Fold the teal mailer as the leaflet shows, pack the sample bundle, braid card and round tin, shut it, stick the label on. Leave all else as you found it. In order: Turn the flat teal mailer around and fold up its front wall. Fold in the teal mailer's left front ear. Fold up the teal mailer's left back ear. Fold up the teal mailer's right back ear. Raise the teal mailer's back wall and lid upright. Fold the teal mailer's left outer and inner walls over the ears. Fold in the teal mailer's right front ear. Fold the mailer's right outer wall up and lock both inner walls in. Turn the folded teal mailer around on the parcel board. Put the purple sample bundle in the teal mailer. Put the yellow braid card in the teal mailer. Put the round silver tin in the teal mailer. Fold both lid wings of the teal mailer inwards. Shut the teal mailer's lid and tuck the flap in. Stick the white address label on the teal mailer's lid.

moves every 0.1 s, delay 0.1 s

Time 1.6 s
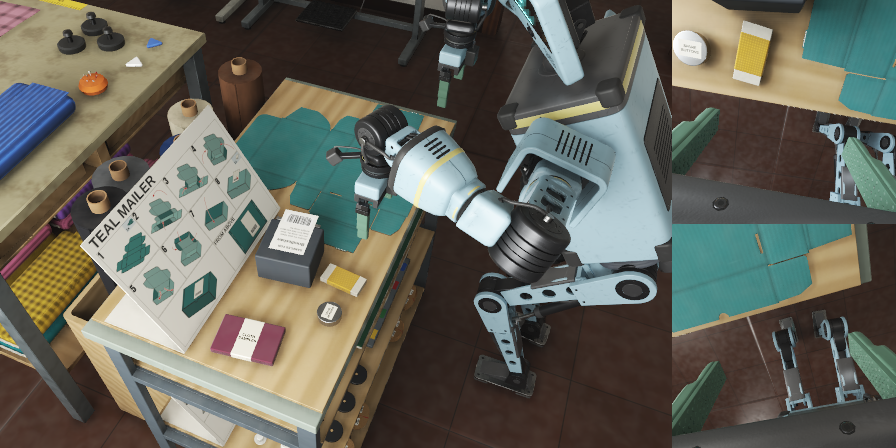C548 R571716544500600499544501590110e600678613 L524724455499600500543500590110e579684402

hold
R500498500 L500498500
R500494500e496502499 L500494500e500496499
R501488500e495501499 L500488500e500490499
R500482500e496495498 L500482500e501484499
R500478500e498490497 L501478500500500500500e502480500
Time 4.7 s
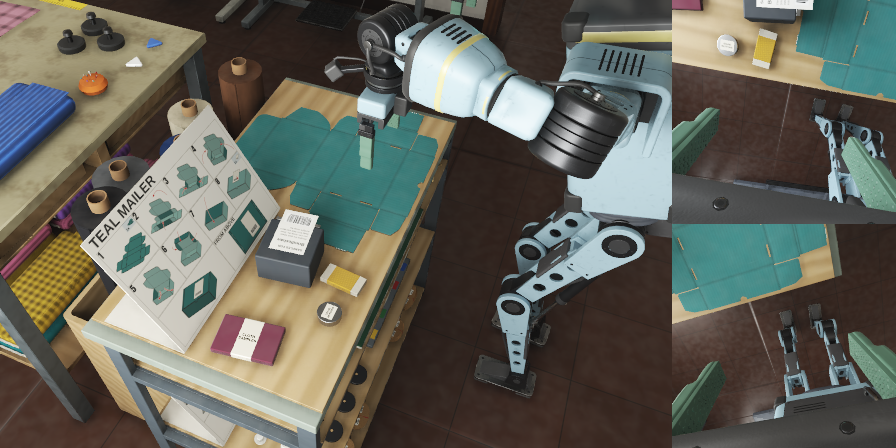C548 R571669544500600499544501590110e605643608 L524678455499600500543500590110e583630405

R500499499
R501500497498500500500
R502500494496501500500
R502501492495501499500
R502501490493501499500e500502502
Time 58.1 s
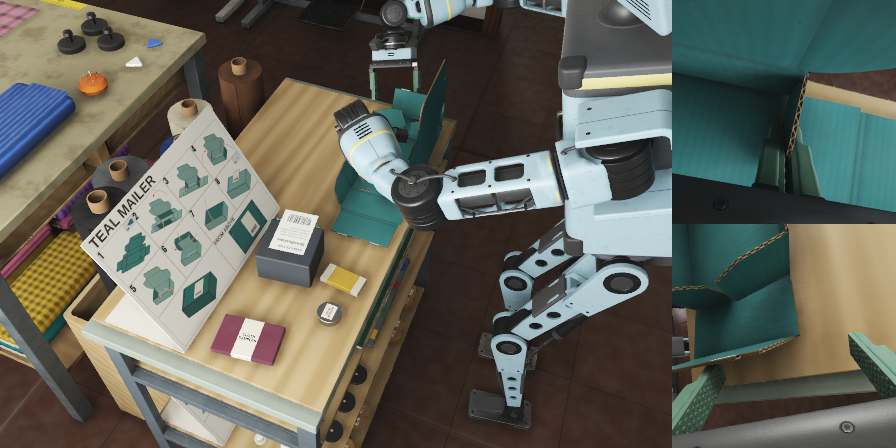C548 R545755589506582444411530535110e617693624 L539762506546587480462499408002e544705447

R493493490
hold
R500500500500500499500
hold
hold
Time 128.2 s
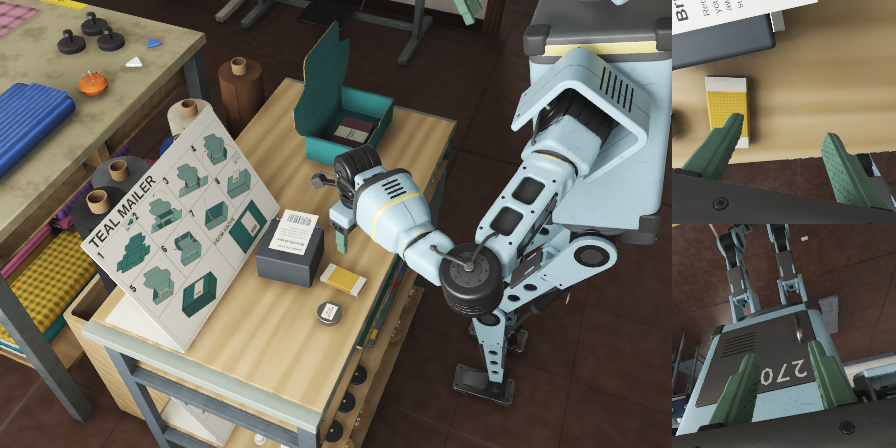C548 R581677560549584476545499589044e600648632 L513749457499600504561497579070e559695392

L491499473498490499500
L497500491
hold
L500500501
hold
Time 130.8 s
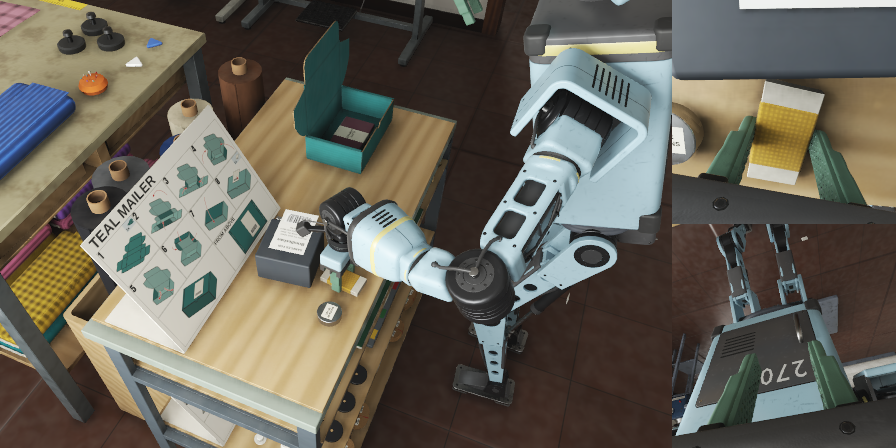C548 R581677560549584476545499589044e600648632 L508766445500600500548500588046e562698392

hold
hold
L500493500
L500479500500500500492
L506471511503500498500
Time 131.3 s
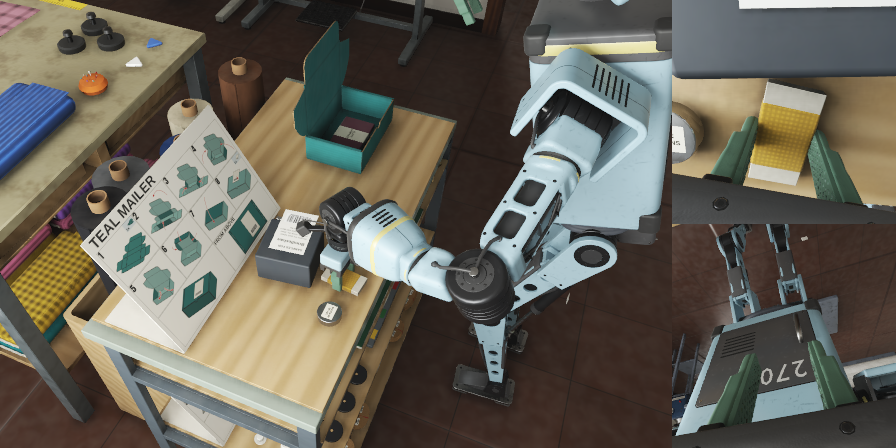C548 R581677560549584476545499589044e600648632 L508765445500600500548500588044e562697391

L517474529509502494500
L523478543514503492500e495501504
L524480547515503491500
L522481548515504491500
L520482551515504490500
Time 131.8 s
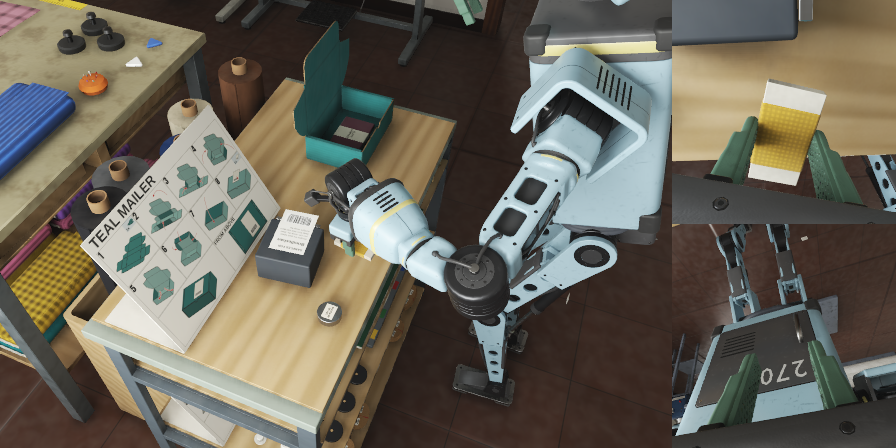C548 R581677560549584476545499589044e600648632 L516751462510598518550480584044e560696392

L517483552515504490500
L514484553514504490500
L511486554514505490500
L508488555514506490500
L504489554510507492500
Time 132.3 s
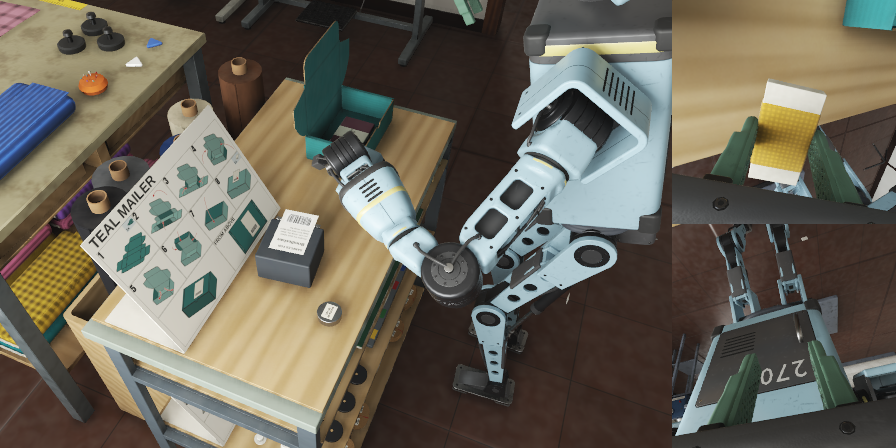C548 R581677560549584476545499590044e600648632 L525742491530586542550449569044e552709406

L500491554504510496500
L497493554498511502500
L494496552493509508500
L491498551490506512500
L490499550489504514500
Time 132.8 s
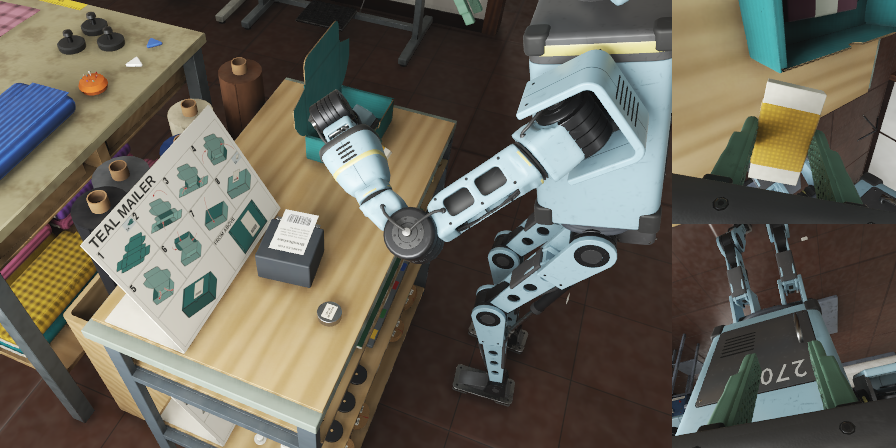C548 R581677560549584476545499590044e600648632 L524738520540583538560445558044e539714436

L490501549489504514500
L490503549489504514500
L491505550489504514500
L493507550490503514500
L494508550490503514500
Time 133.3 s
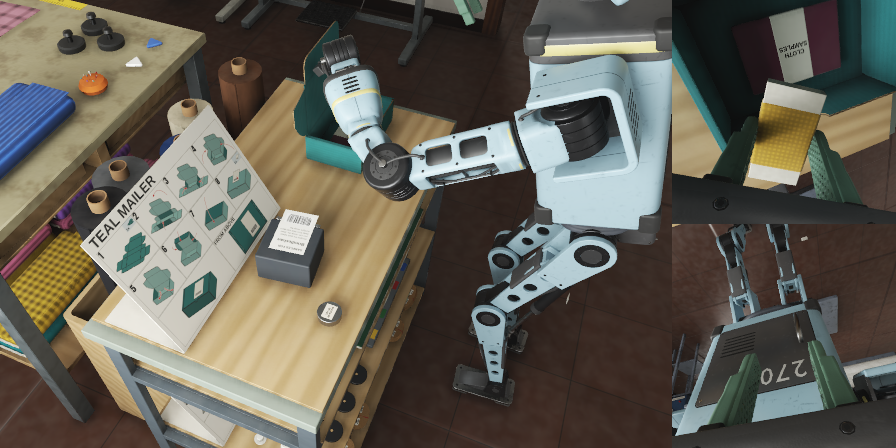C548 R581677560549584476545499590044e600648632 L519739548520597516575475561044e532705469

L494509550490503515500
L495508539493502512500
L498504519497501506500
hold
hold
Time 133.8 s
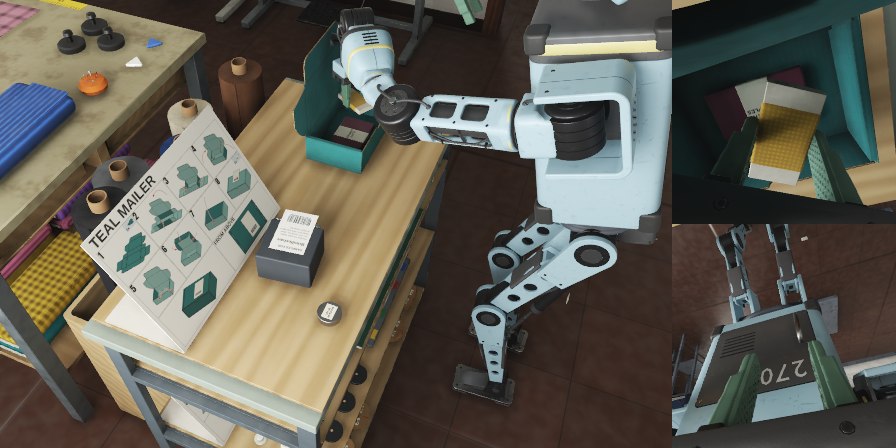C548 R582677560549584476545499590044e600648632 L517742570500600500580500560044e539695496

L500501499
hold
hold
L500501500
L500501500
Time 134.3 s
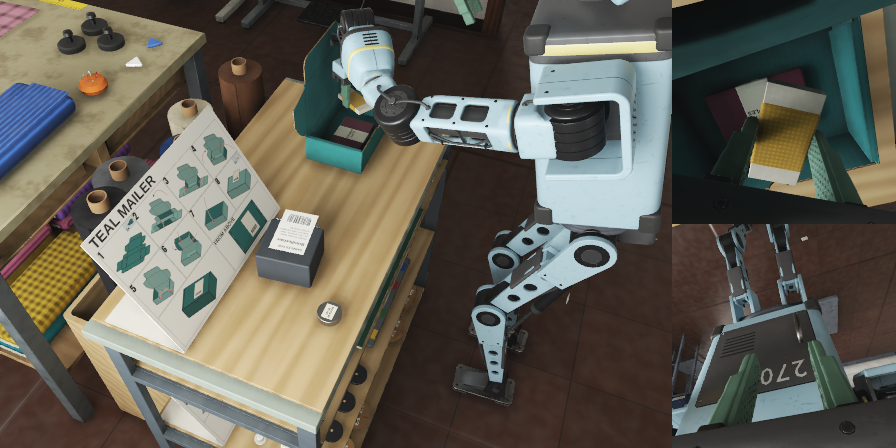C548 R581677560549584476545499589044e600648632 L516743570500600500580500560044e538696496

hold
hold
L500512501
L499524501500499500500
L499530500
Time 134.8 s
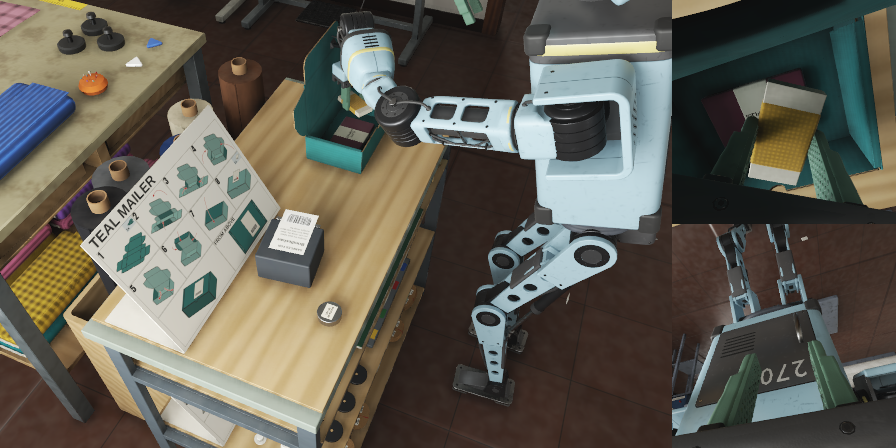C548 R581677560549584476545499589044e600648632 L516747570500600500580500560044e539697496

L499529500
L500525500e504506501
L500518500
L499513500
L500511499500500500512
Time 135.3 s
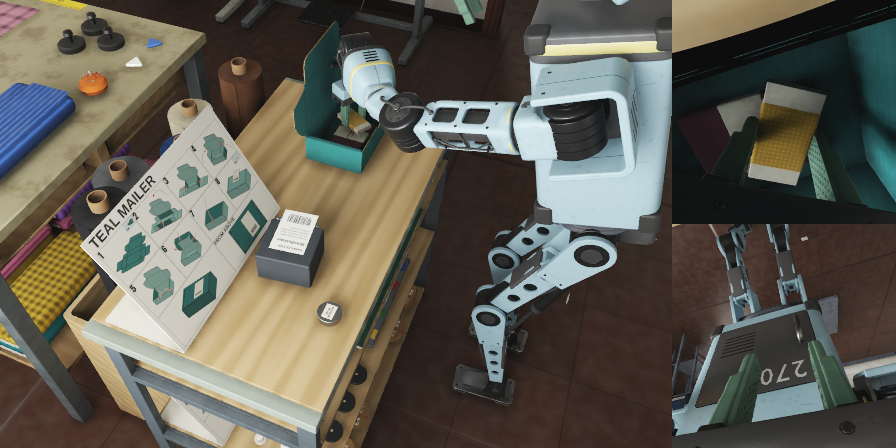C548 R581677560549584476545499589044e601648632 L516760570500600500580500560044e542701497

L500505500
hold
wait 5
L499499500
hold
hold
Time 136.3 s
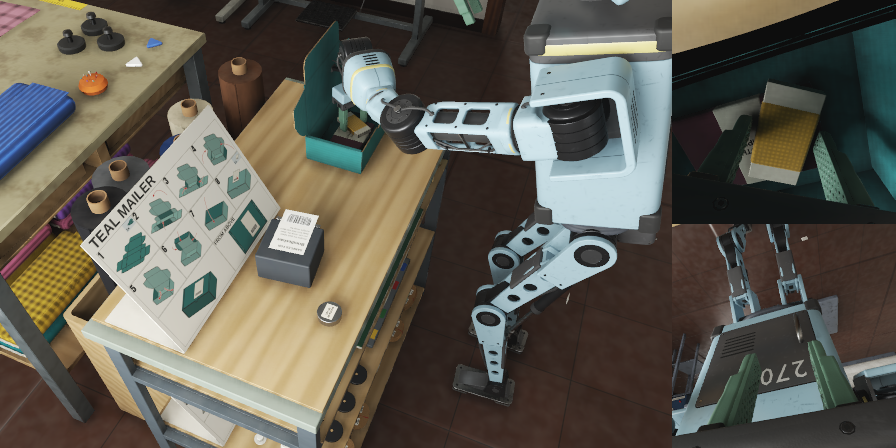C548 R581677560549584476545499589044e600648632 L516762570500600500580500560056e542702497

hold
L500486500
L500472499
L500466499
L501470496
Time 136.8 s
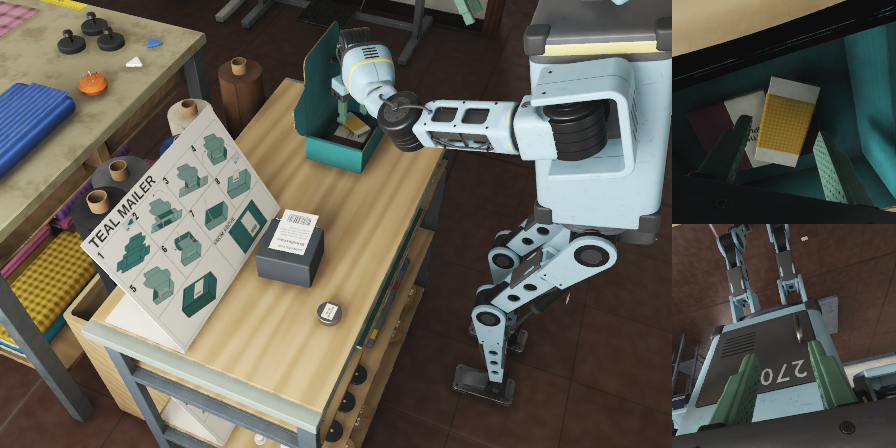C548 R581677560549584476545499589044e600648632 L516753569500600500580500560056e541700496

L501474480500498500500
L501481461500495500503
L502486450500494499500e482508450
L503489449499495499500e483501449
L503494450499495500500e484493448
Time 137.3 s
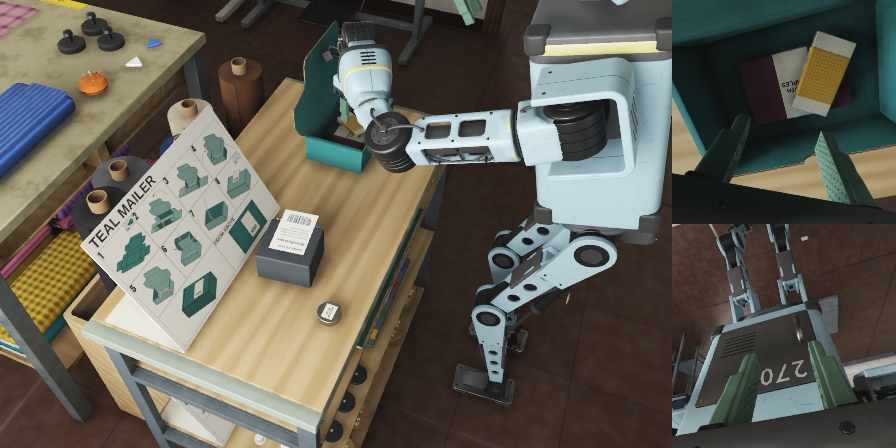C548 R581677560549584476545499589044e601648632 L517741552499600501576500566059e533700481

L503499450499494499503e489496447
L503503449500494499500e496502449
L503507448500495499500
L502509448500495499500
L502512448499495499503
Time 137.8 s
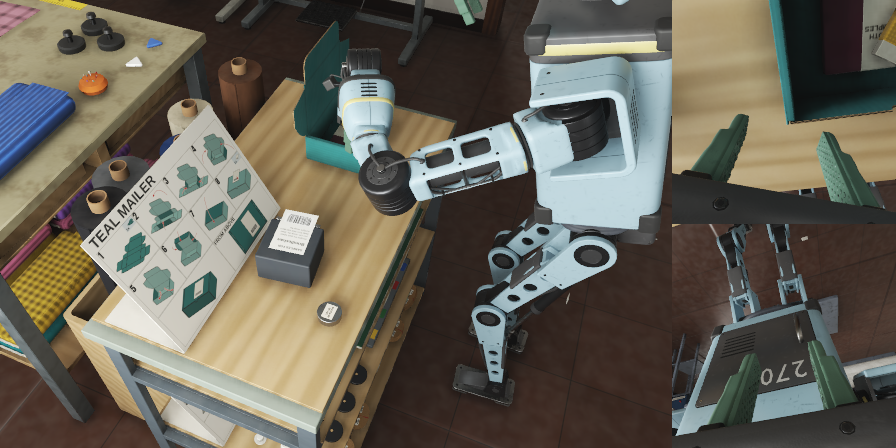C548 R581677560549584476545499589044e601648632 L518742525499600501569500573062e529700452

L501513448499495499500
L499513448500494499500
L498511447500494500500
L496508448500495500503
L494505448499495499500
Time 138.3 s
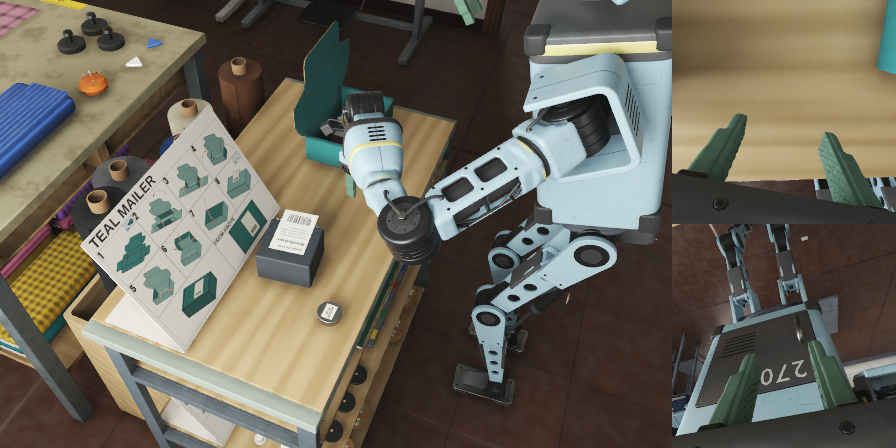C548 R581677560549584476545499589044e601648632 L518748495499600501560500580068e537701424

L492502449499495499500
L490499449500495500500e520478460
L489497449500495500503
L487496448500494500500
L486496448500494500500
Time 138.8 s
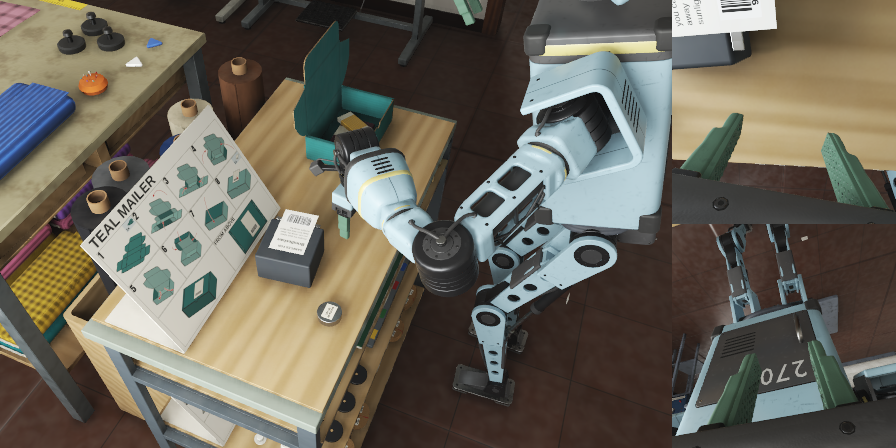C548 R581677560549584476545499589044e600648632 L513748467500600500552500585071e548691401

L486497450500495500500
L486498450500495500503
L485500449500495500500
L484501449499495500500
L485503449499494500500
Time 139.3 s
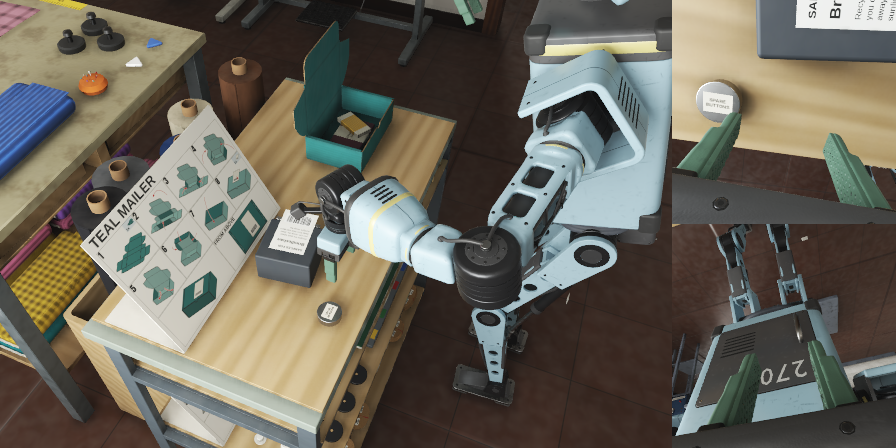C548 R581677560549584476545499589044e600648632 L506747438500600500544500590074e560680387

L486504453500495500500
L491503472500497500500
L497501491500499500503
hold
hold
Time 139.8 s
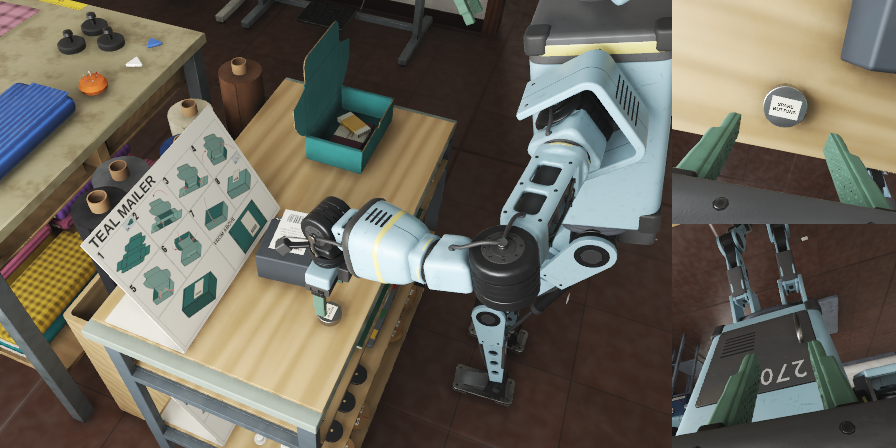C548 R581677560549584476545499589044e600648632 L501748422500600501538499592077e565675384

hold
hold
L499512501
L498522502
L498524501
L499521501
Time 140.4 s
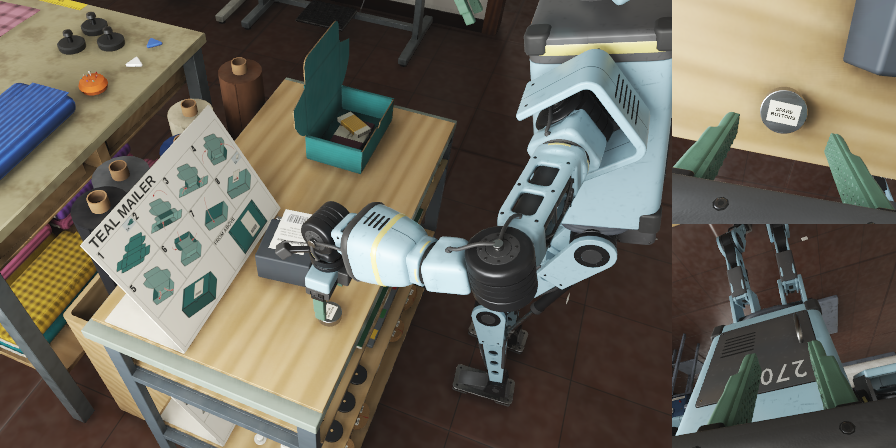C548 R581677560549584476545499589044e600648632 L501753423500600500538500592077e564677384

L500519501
L500517500
L500516500
L500514500
L500509500
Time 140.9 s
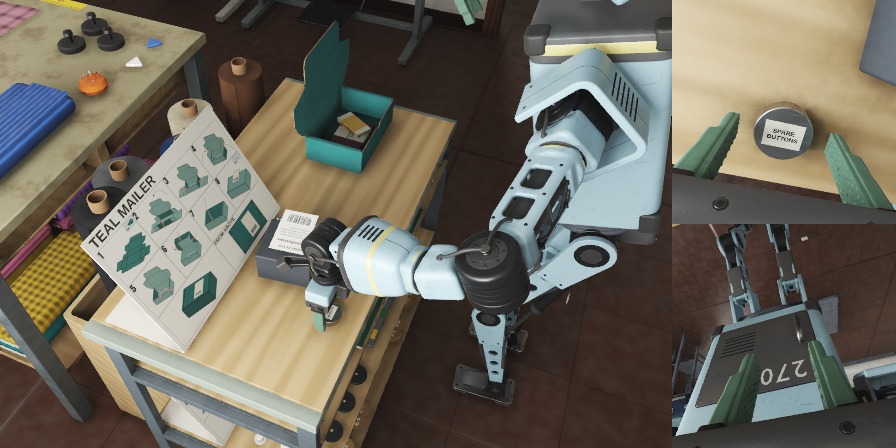C548 R581677560549584476545499589044e600648632 L500764423500600500538500592077e562681386

hold
hold
hold
L500500500500500500492
hold
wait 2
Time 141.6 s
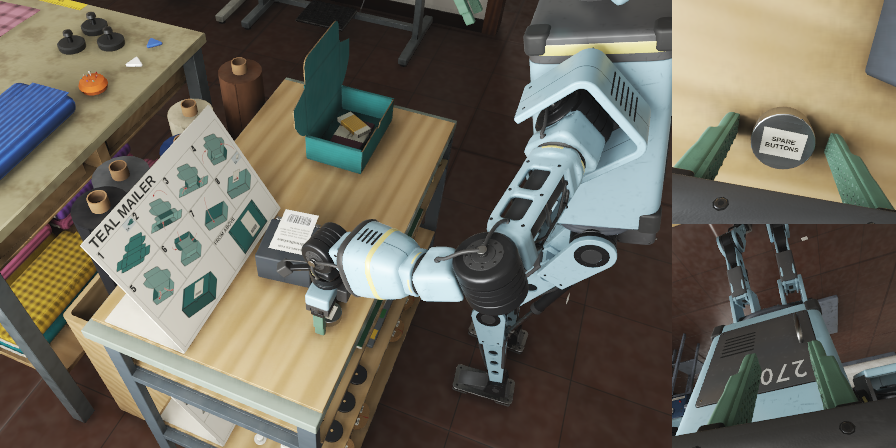C548 R581677560549584476545499589044e600648632 L500766423500600500538500592077e562682387

L500500500500500500492
L500500500500500500492
L500500500500500500492
L500500500500500500492
L500500500500500500492
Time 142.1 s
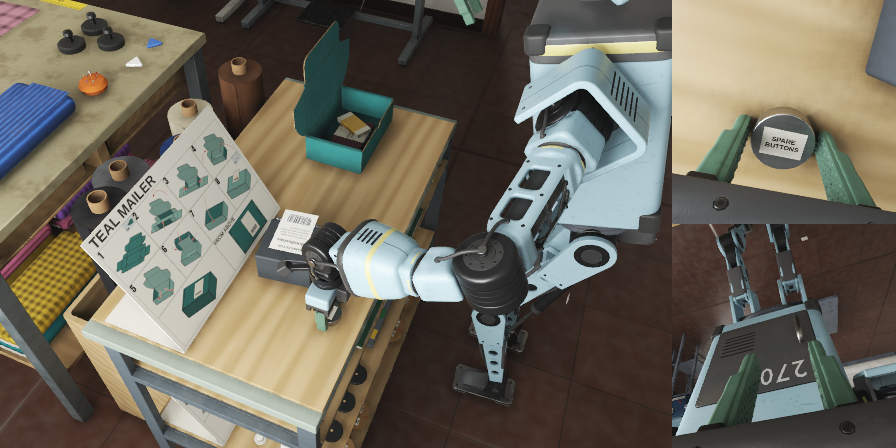C548 R581677560549584476545499589044e600648632 L500766423500600500538500592053e562682387

L500500500500500500492
hold
L500500500500500500492
L500492500500500500492
L500478500
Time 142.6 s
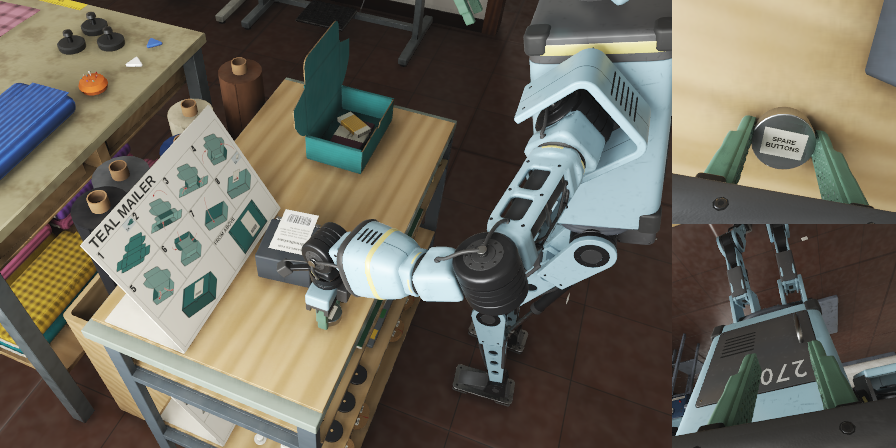C548 R581677560549584476545499589044e600648632 L500766423500600500538500592050e562682387

L503471510500502500500
L510474529500507500500
L514480542500511500500
L514482545500512500500e489504508
L514484545500511500500
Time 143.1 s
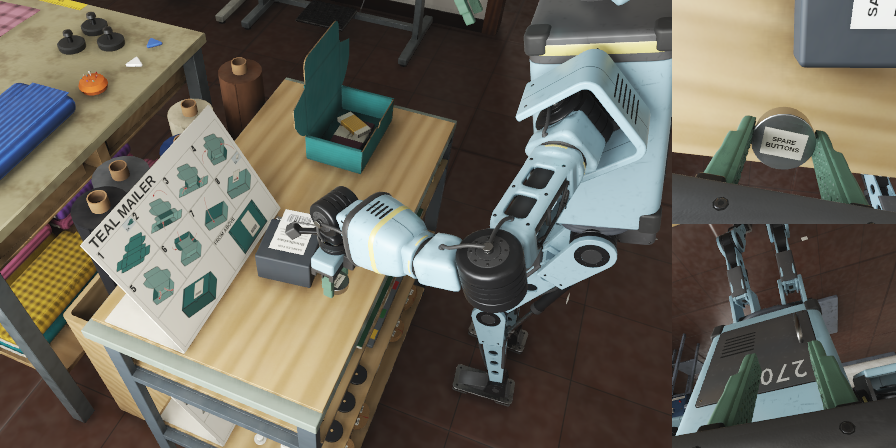C548 R581677560549584476545499589044e600648632 L505753436499600500549500587050e562680386

L514486547500511500500
L513489547500511499500
L511491548500512499500
L510492549500512500500
L509493550500511500500
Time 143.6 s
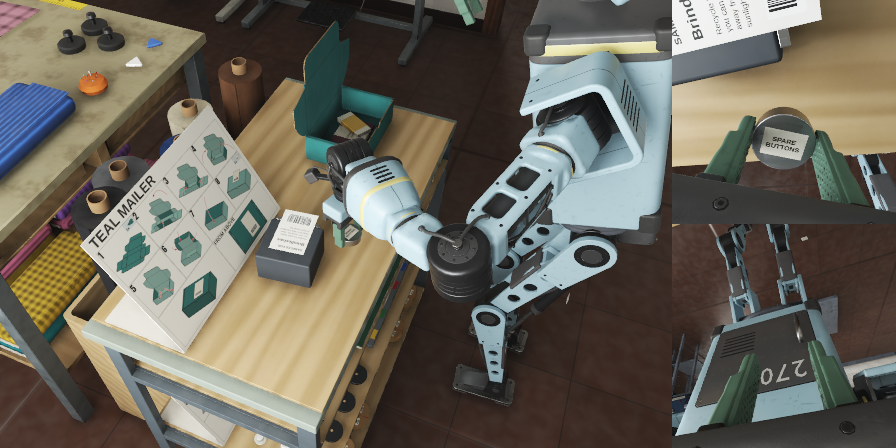C548 R581677560549584476545499590044e600648632 L511746462500600500567500574050e552687395

L507494550500511500500
L506495550501511500500e476513538
L505495550501511500500e477510540
L504494551500512500500e478509544
L502494551500512500500
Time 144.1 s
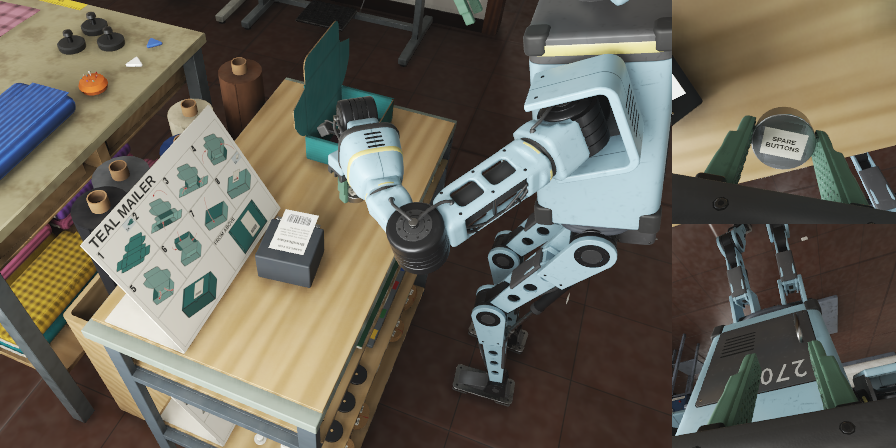C548 R581677560549584476545499590044e600648632 L515743490500600500581500558050e539695415

L500494550500511501500
L500495549500511500500
L498495550500511500500
L496497550501511500500
L494499550501511501500
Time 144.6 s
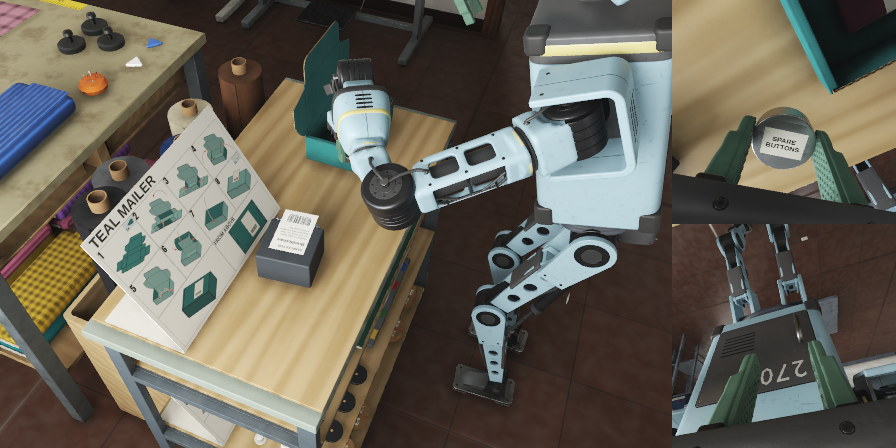C548 R581677560549584476545499590044e600648632 L514740518500600500592500539050e530698441

L493501550500511501500
L492503549500512501500
L491505549501512500500
L490506549501511500500
L492505537500508501500
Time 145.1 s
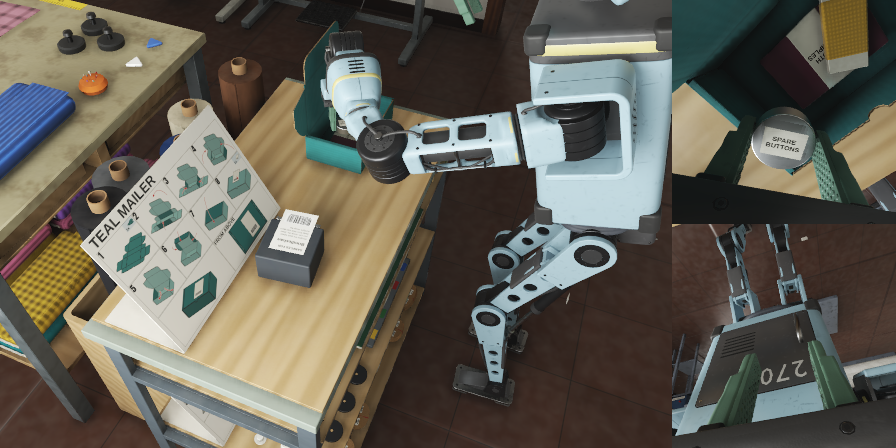C548 R581677560549584476545499590044e600648632 L510742546501600500598499518050e529696469

L496502517
L499501503501501501500
hold
hold
hold
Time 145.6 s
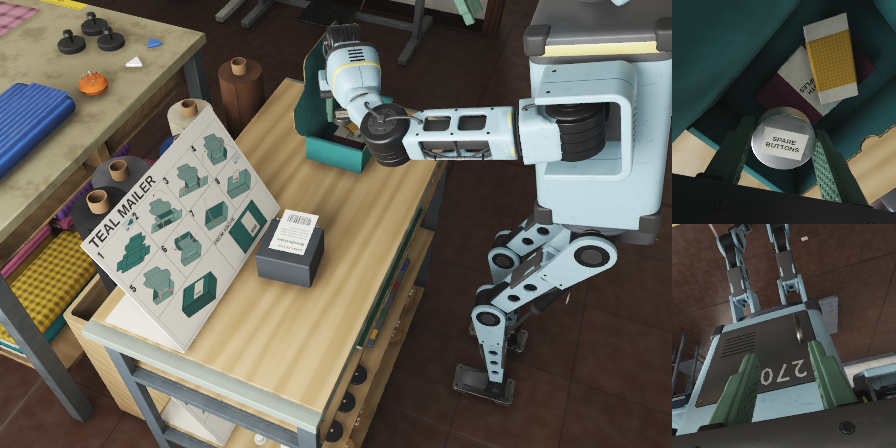C548 R581677560549584476545499589044e600648632 L508743553499600500599501513050e531694479

L503511497
L505522495e501509493
L504529496
L501528499
L501526500500501499500
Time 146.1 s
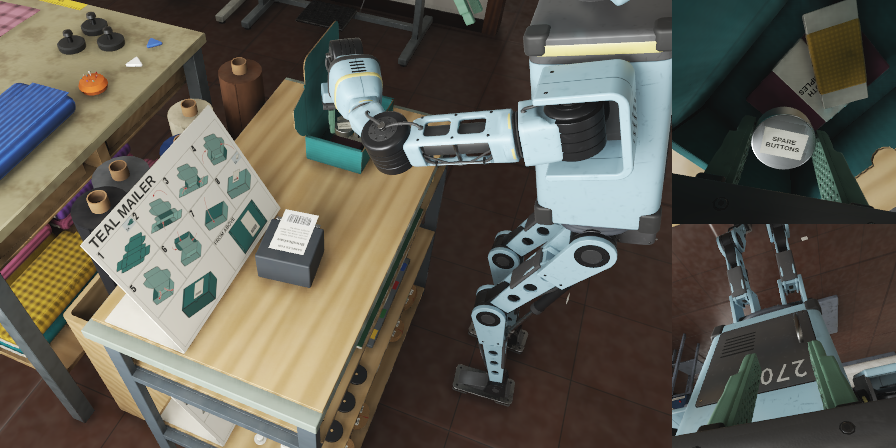C548 R581677560549584476545499589044e600648632 L510752551500600500599500513050e531698478

L500519500
L500514500
L500510500500500501513
hold
hold
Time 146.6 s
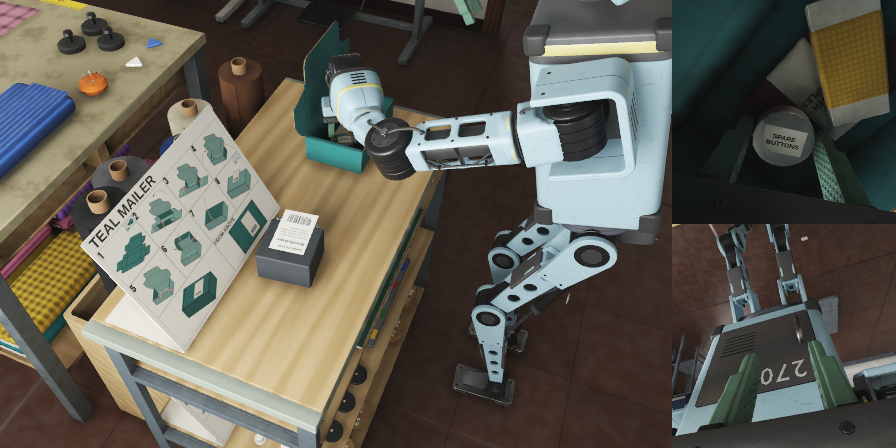C548 R581677560549584476545499589044e600648632 L510761551500600500599500512061e533702478

L500500500
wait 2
R490503507498494505500 L500486500
R480507513496488509500 L500472500
R476509516496485511500 L499466500
R476510516496485511500 L500469497501500499497
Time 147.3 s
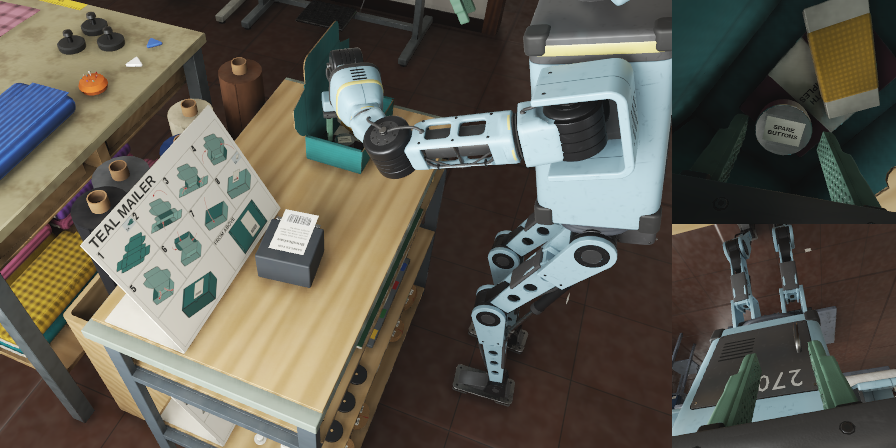C548 R577679563545586478536505593044e600649632 L510755551499600500599501512063e532700478

R478510515496485511500e503498502 L506475485505504498500
R478511516496486511500e505495503 L510480472510508498500e490500452
R477511516496486512500e504503504 L506481467512509498500
R477512516496485512500 L498480469512510497495
R477512517496485511500 L488478473512510497500
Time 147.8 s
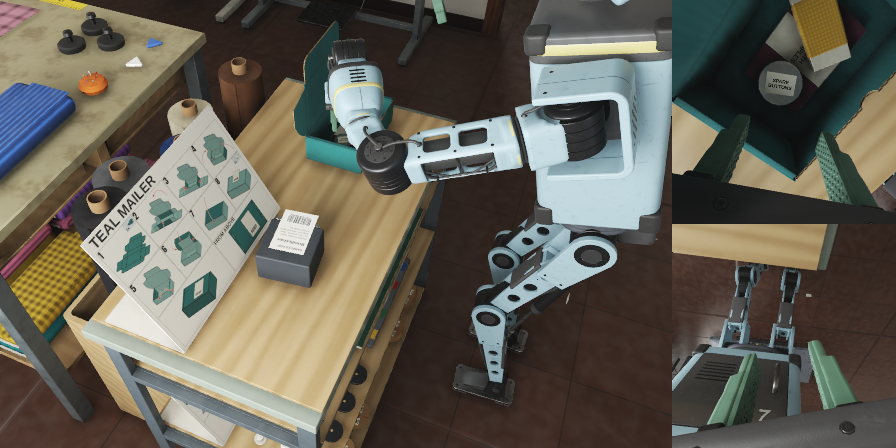C548 R564685571532593481507517598044e601651634 L512741541502599513600498502060e528698460

R478513518496486511500 L480478475512509497500
R478511518496486511500 L472476473512510497500
R477509517496486511500 L468477472512510497495
R477508517496485511500 L467478474512509497500
R477507518496485511500 L467480478512509497500
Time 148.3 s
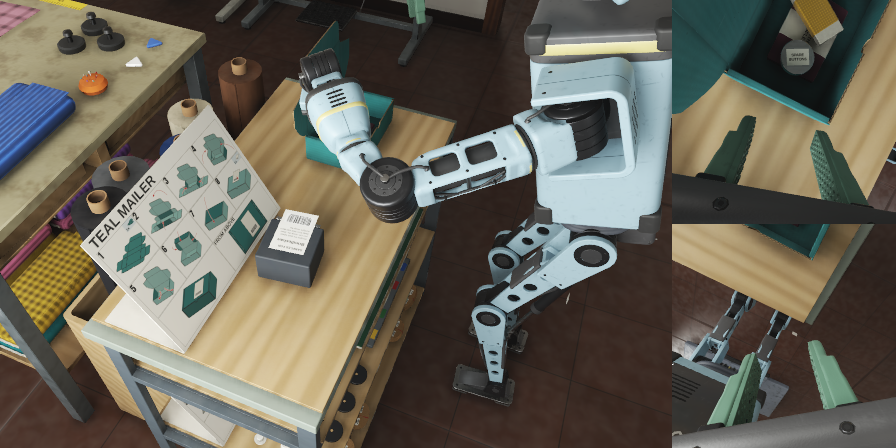C548 R552691581517597480475524594044e602658636 L500728526511593534598495482050e529695441

R476505519496486512500e504505504 L467482488512510497500
R476505519496486512500e503504504 L468485499512510498495
R476505518496486511500 L469487511512509498500
R477505517496487510500 L471490519510508498500
R476505517496486511500 L480492515507505499500
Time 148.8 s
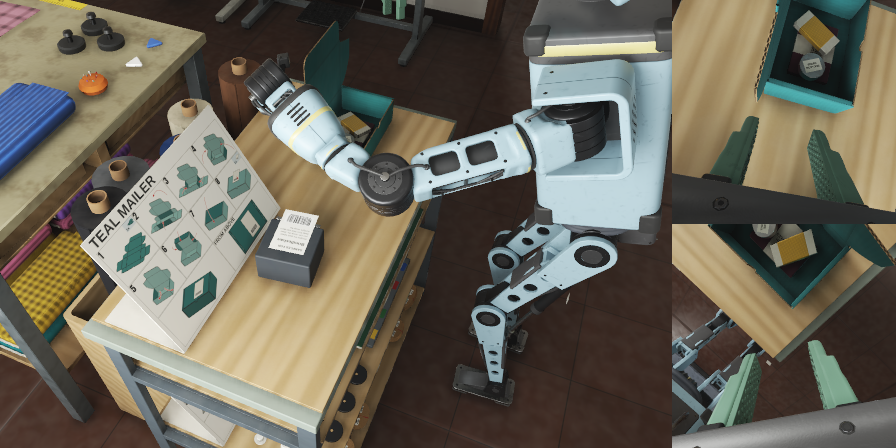C548 R539694591503597475446523581044e603662638 L483719522523582552593496464045e527691444

R476509517496486511500 L493498506
R476513517496486511500 L499500501500500501500
R475514516496486512500
R475518517496485512500
R476522518496485511500 L500501500
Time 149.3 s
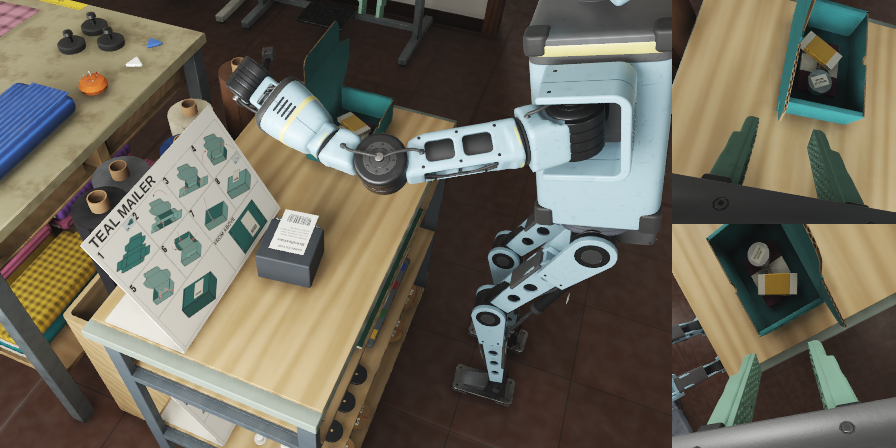C548 R525699601491594466422514561044e602668637 L477717525526579556591498459045e525688452

R476525518496486511500e494513494
R477525516496486511500e493512492
R485518511497491508500
R495508504499497503500
hold
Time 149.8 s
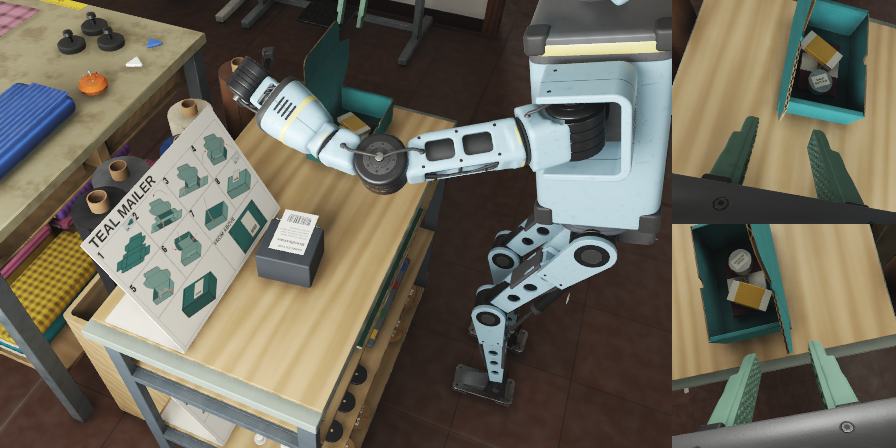C548 R513712609484588456408503539044e598675634 L477717525526579556591498460045e525688452

hold
hold
hold
hold
R500499499
hold
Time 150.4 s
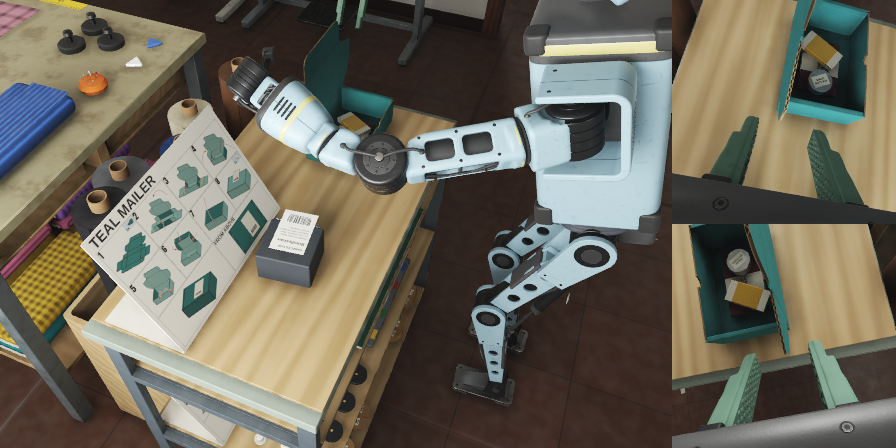C548 R513712609483588456408502539044e598675634 L477717526526579556591498460045e525688452

hold
hold
R497510496500498500500 L503508507
R494519493500496500494 L507515514500499500493
R495523491 L507518515
R496519491500499501490 L505516513500500500490
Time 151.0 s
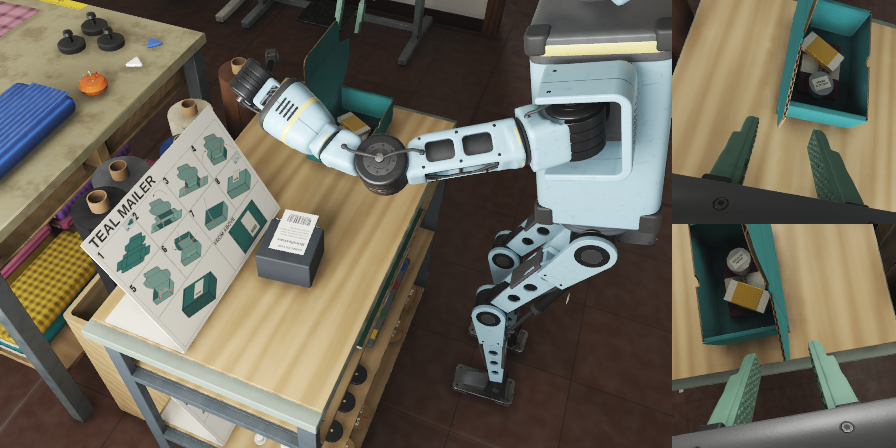C548 R512716608484588456407502536040e597677632 L479720529526579556592498460040e526691453

R497518491 L506515512
R497517492500500500500 L506515510
R498510495 L503510506
hold
hold
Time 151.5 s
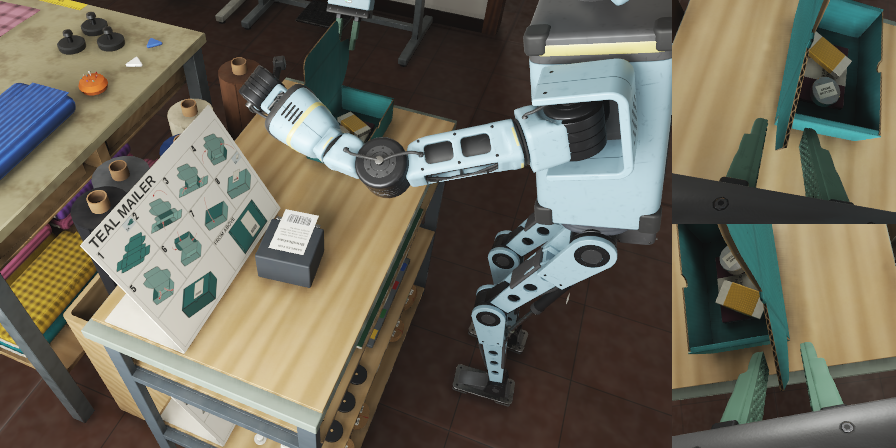C548 R510725603485588455406502535030e595682630 L481728534526579556592498460030e527695456

R501500500500500500470 L500500500500500500470
hold
hold
L500500500
hold
